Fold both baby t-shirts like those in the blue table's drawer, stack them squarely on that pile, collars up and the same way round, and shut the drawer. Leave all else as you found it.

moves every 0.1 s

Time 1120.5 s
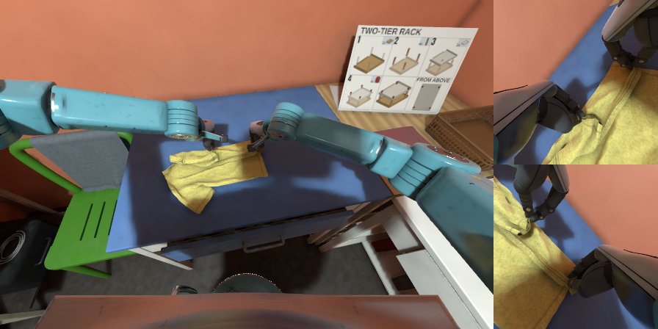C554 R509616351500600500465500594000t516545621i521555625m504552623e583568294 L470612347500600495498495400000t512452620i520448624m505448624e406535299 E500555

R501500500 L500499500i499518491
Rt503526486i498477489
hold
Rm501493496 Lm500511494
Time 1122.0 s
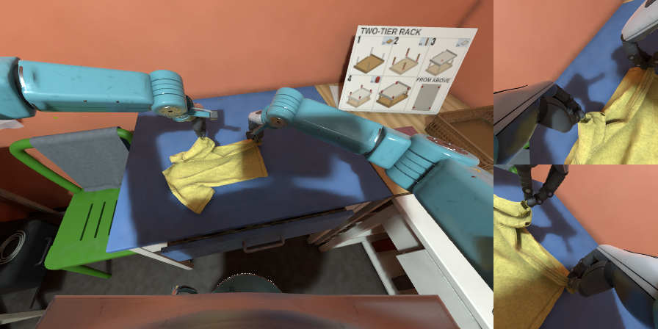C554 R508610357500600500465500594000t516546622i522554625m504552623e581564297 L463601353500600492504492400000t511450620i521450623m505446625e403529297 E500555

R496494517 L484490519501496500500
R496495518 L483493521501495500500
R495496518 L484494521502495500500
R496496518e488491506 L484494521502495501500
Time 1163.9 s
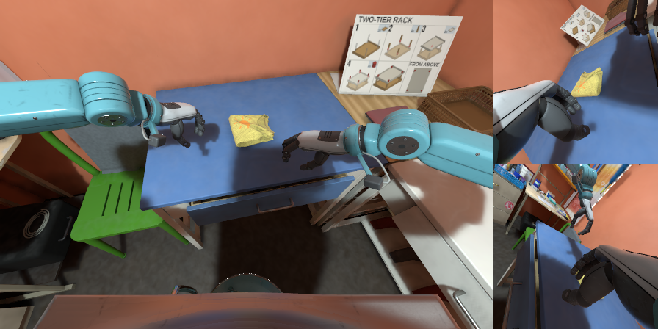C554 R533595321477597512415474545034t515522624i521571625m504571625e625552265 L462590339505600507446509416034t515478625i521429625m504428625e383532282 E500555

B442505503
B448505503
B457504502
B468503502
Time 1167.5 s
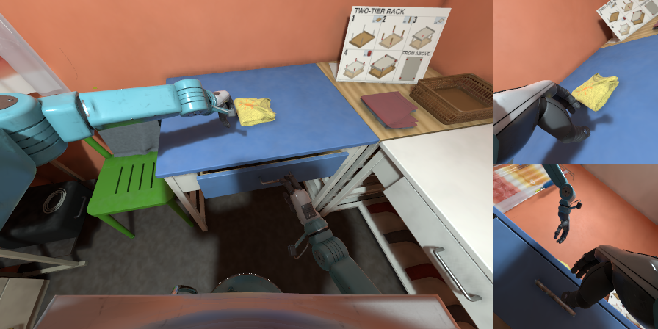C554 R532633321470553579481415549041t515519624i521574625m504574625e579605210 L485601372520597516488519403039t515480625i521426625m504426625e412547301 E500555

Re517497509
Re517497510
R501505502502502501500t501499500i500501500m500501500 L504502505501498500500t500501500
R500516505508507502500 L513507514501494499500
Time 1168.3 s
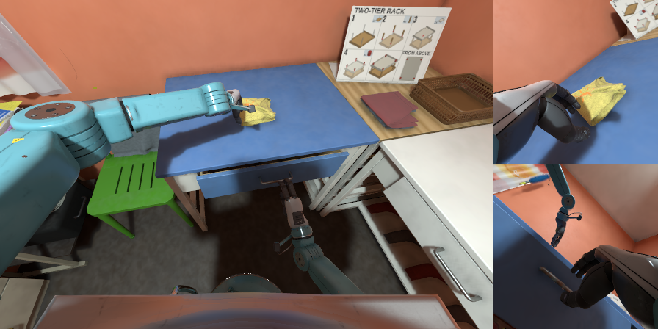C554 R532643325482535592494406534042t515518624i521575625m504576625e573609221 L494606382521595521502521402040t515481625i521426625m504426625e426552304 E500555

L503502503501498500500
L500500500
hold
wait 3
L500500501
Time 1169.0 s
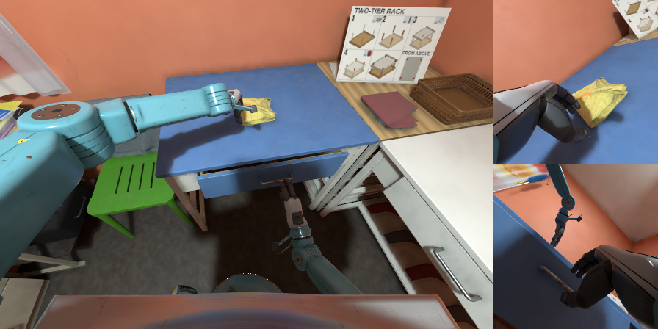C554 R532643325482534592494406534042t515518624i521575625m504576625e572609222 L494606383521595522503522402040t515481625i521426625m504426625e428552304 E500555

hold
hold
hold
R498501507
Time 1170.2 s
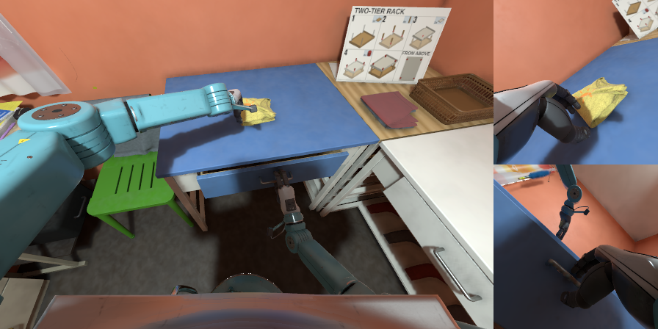C554 R529646337482534592494406533042t515518624i521575625m504576625e566610235 L494606383521595522503522402040t515481625i521426625m504426625e428552304 E500555

Rt500503500i500498500m500497500
Rt500505500i500496500m500495500
Ri500496500m500495500
Rt500504500i500496500m500495500
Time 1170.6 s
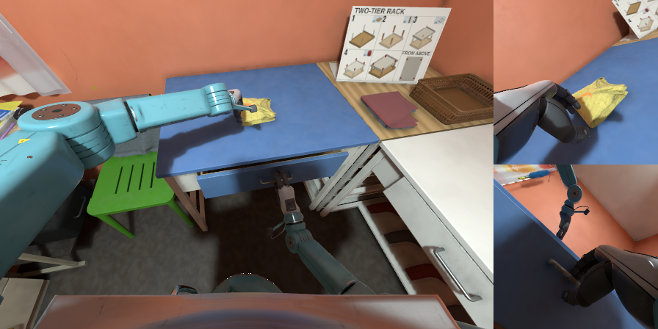C554 R529646337482534592494406534033t516522624i521571625m504571625e566610235 L494606383521595522503522402040t515481625i521426625m504426625e428552304 E500555

Rt500504500i500496500m500495500
Ri500496500m500495500
Rt499504500i500496500m500495500
Rt499504500i500496500m500495500
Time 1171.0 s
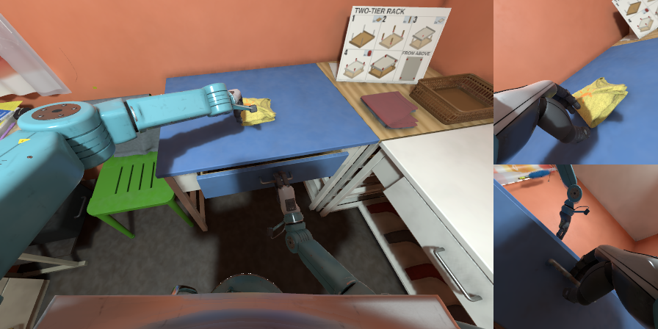C554 R529646337482534592494406534024t515527624i521566625m504564625e566610235 L494606383521595522503522402040t515481625i521426625m504426625e428552304 E500555

Rt500504500i500496500m500495500
Rt500504500i500496500m500495500
Rt500504500i500496500m500495500
Rt500504500i500496500m500494500
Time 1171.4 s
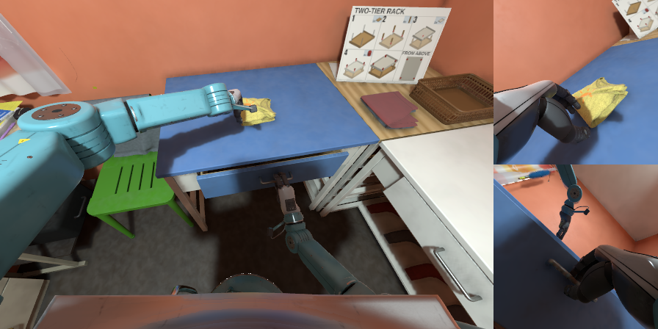C554 R529646337482534592494406534013t515532624i521561625m504558626e566610235 L494606383521595522503522402040t515481625i521426625m504426625e428552304 E500555

Rt500504500i500496500m500494500
Rt500504500i500496500m500494500
Rt500504500i500495500m500495500
Rt500505500i500495500
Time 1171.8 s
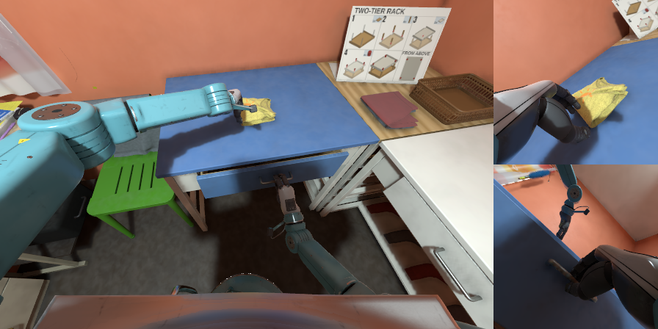C554 R529646337482534592494406534004t515536624i521557625m504552626e566610235 L494606383521595522503522402040t515481625i521426625m504426625e428552304 E500555

Rt500505500i500495500
Rt500505500i500495500
Rt500504499i500498499m500498499
Rt501514494i499492496m501494497
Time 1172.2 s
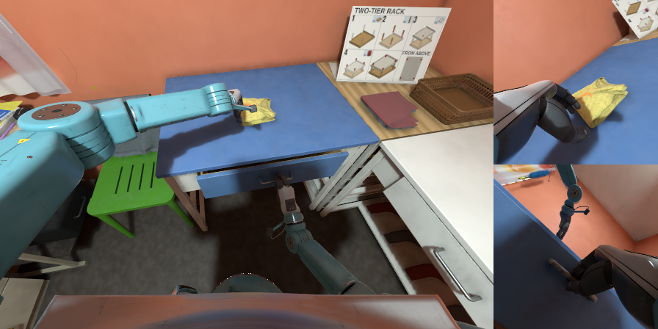C554 R529646337482534592494406534000t515539625i521552625m504549625e566610235 L494606383521595522503522402040t515481625i521426625m504426625e428552304 E500555

Rt503526487i498485492m501490495
Rt504531483i498481490m501490494
hold
R501498499m501491495
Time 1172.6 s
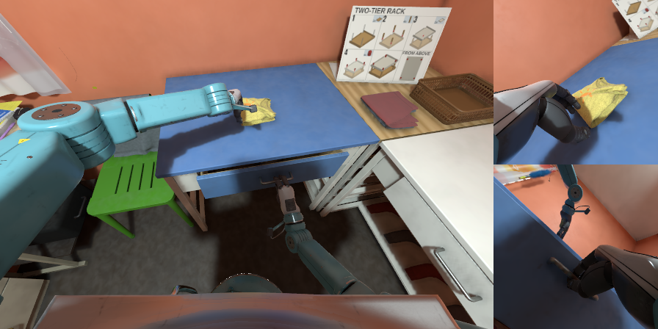C554 R529646337482535592494406534000t515543623i521550624m503545623e566610235 L494606383521595522503522402040t515481625i521426625m504426625e428552304 E500555

Ri499482490
Rt504528485i498481490
R501497496
R502497490
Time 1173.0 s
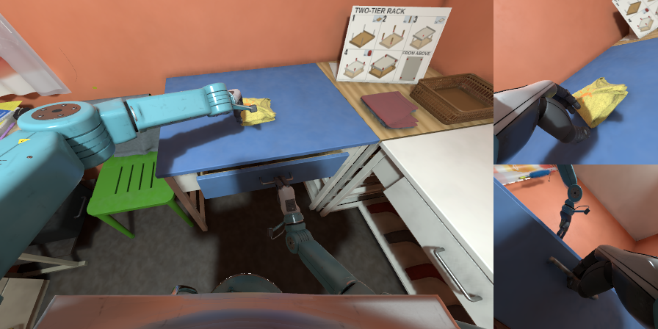C554 R529646336482535592494406534000t516543623i521550624m505545624e566610234 L494606383521595522503522402040t515481625i521426625m504426625e428552304 E500555

R503497483e509499486
R504497477
R505497473
R506497471
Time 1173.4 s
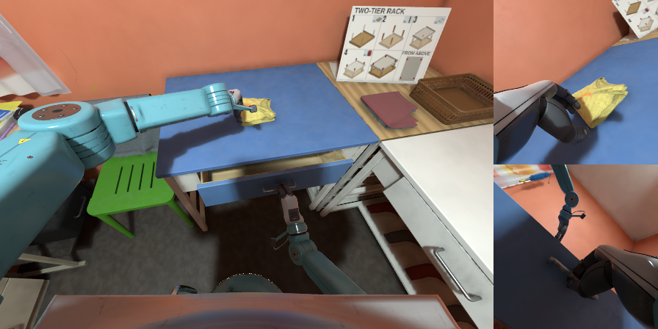C554 R531647327482535592494406534000t516543623i521550624m505545624e570610228 L494606383521595522503522402040t515481625i521426625m504426625e428552304 E500555

R506497471t504528486
R505497472
R505497472
R505498472t504529485
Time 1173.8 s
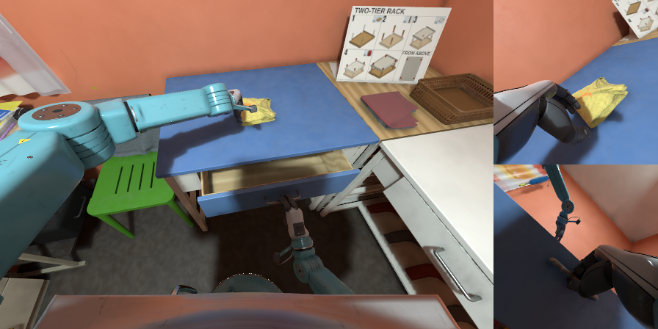C554 R533646316482535592494406534000t516542623i521549624m505545623e573608218 L494606383521595522503522402040t515481625i521426625m504426625e428552304 E500555

R505498471
R505498471
R505498472
R505498472
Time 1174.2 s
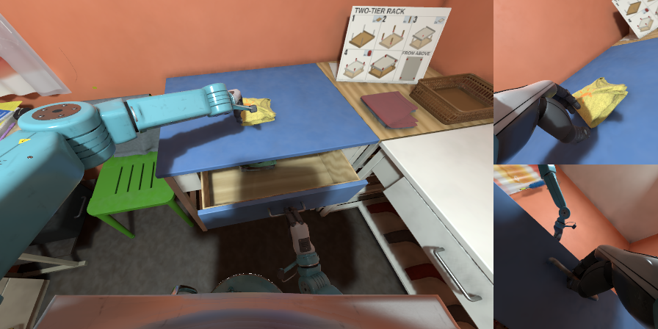C554 R535646305482534592494406534000t516542623i521549624m505544623e576606210 L494606383521595522503522402040t515481625i521426625m504426625e428552304 E500555

R505498472
R506498471
R505498471
R505498471
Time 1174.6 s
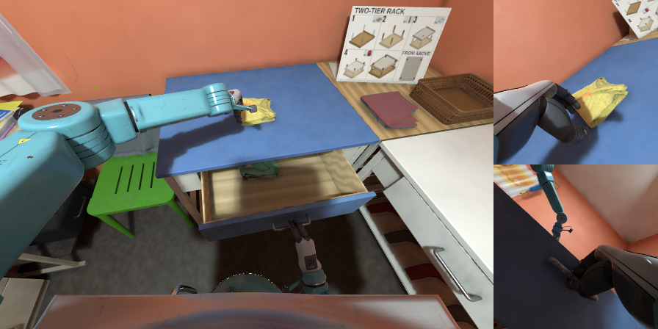C554 R537646293482534592494406534000t516542623i521549624m505544623e578603203 L494606383521595522503522402040t515481625i521426625m504426625e428552304 E500555

R505498472
R505498472
R505498472
R506498471e508491487
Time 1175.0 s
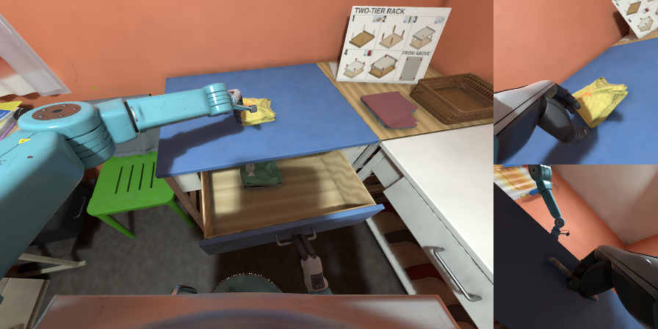C554 R539646284482534592494406534000t516542623i521549624m505544623e580599197 L494606383521595522503522402040t515481625i521426625m504426625e428552304 E500555

R505498474
R504498479
R503498483
R503498484
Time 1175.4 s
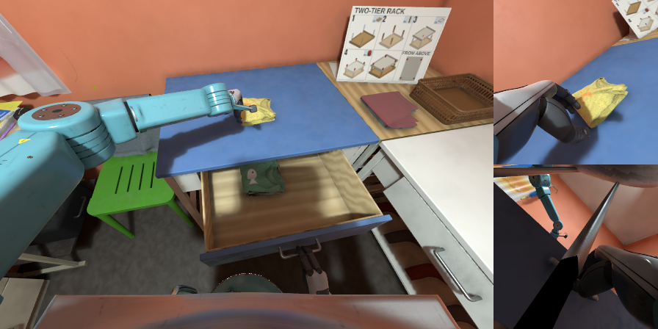C554 R541646274482534592494406534000t516542623i521549624m505544623e582597193 L494606383521595522503522402040t515481625i521426625m504426625e428552304 E500555

R503498484
R503498484
R502498487
R501498492
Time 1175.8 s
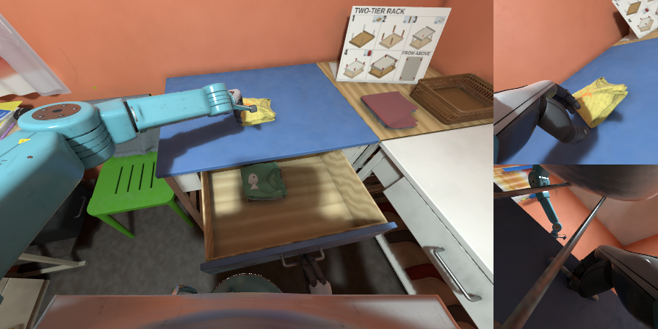C554 R542646269482534592494406534000t516542623i521549624m505544623e583595191 L494606383521595522503522402040t515481625i521426625m504426625e428552304 E500555

hold
hold
Rt503523489i499486493m500494496
Rt501508497i499495498m500498499
Rt500499500i501500500m500501500
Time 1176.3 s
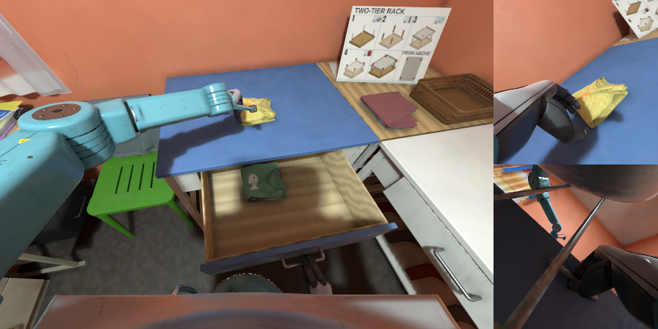C554 R542646269482534592494406533000t516540624i519550624m505544624e583595191 L494606383521595522503522402040t515481625i521426625m504426625e428552304 E500555

Ri502501500
Rt500500499i501502500m500502500
Rt500500499i500503500m500503500
Rt500496500i500506500m500508501
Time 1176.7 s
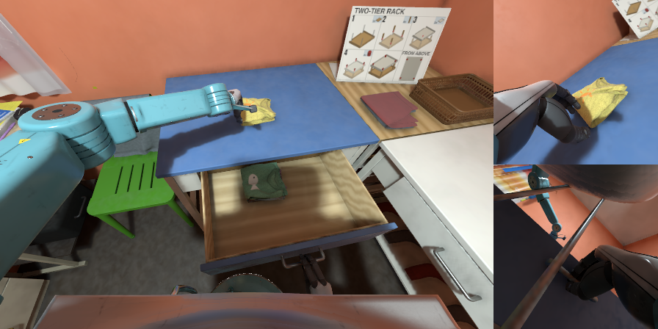C554 R542646269482534592494406533000t516537623i521553624m505548624e583595191 L494606383521595522503522402040t515481625i521426625m504426625e428552304 E500555

Rt500488501i500512501m500514502
Rt500481500i500517501m500516500
Rt500482500i500518501m499517500
Rt499490500m499515500
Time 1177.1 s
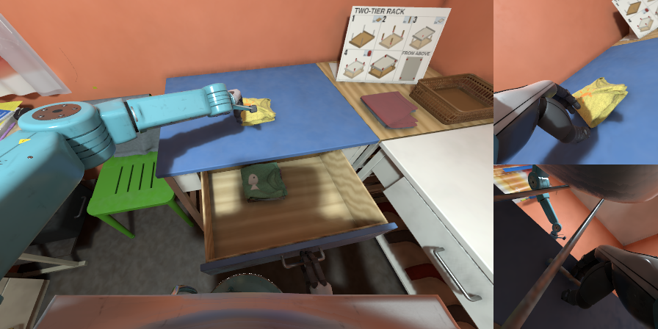C554 R542646269482534592494406534035t515519624i521571625m505567624e583595190 L494606383521595522503522402040t515481625i521426625m504426625e428552304 E500555

Rt500497500m499511501
Ri500504500
Ri500504500
hold
Ri500504501
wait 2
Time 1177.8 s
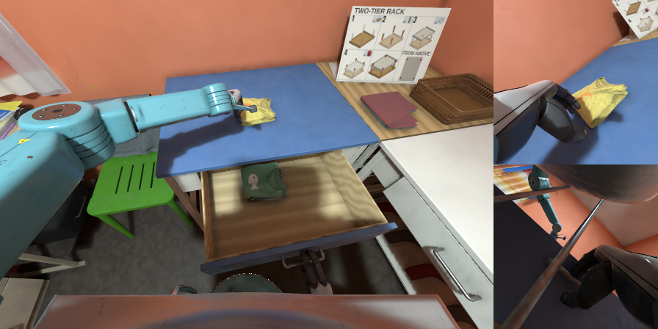C554 R542646269482534592494406534042t515518624i521574625m504575625e583594190 L494606383521595522503522402040t515481625i521426625m504426625e428552304 E500555

R502497491
R504493481i501504500
R505492474i500501500
R505489476i500498500 L500500501
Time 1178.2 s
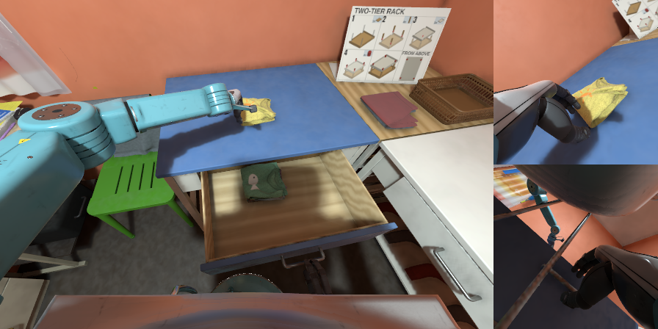C554 R543643261482534592494406534044t515518624i521578626m504575625e584591187 L494606383521595522503522402040t515481625i521426625m504426625e428552304 E500555

R504478486 L503504504
R503466496499499499500 L506508508e513501502
R502460501498498499500 L508510510e516502501
R502458502 L507510511e517503501
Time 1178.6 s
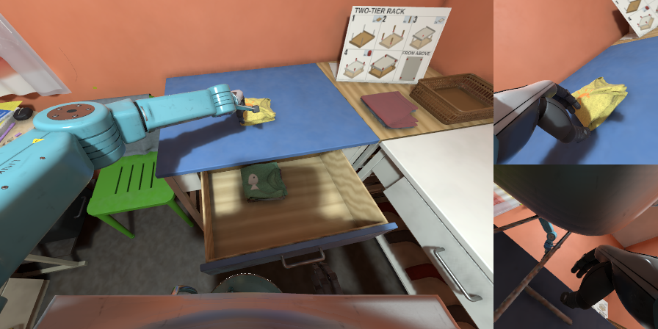C554 R544629259481537591492407536043t515518624i521576626m504575625e591582180 L497609386521595522503522402040t515481625i521426625m504426625e432553304 E500555

R502458502499498500500 L507510510e518505500
R501460505499498500500 L506510509e518505499
R494470519497496500500 L505509506
R487480534495495499500 L502509502
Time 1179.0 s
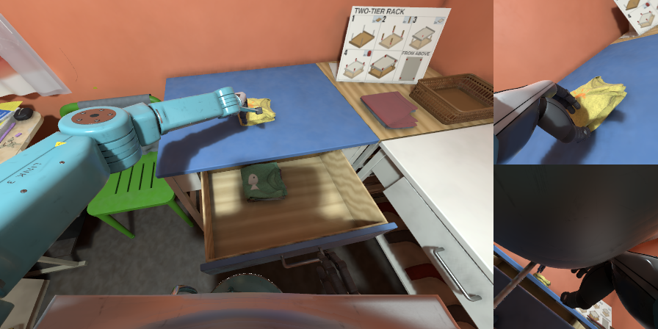C554 R543615264477540589490409539043t515518624i521576626m504575625e599572178 L499613390521595522503522402040t515481625i521426625m504426625e439555304 E500555

R483485541494493499500e506510512 L500509501
R483485543494493499500e503514513 L499509500
R483486543494493499500e498518513 L500508500
R483486543494493499500 L500508500
